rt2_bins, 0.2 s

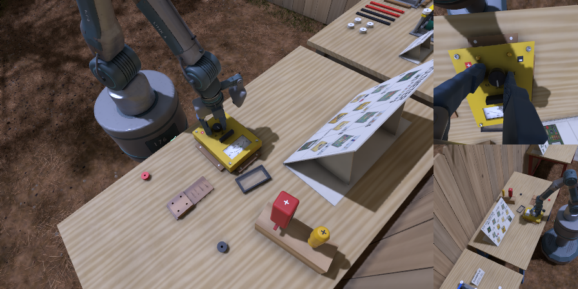R 366 168 56, 3 9 -100, 34 94 9, 40. Base. Camera 791 -85 697, -49 25 -84, 62 78 -13

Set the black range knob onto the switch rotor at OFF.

0 128 128 128 128 128 128 143 128 128 128
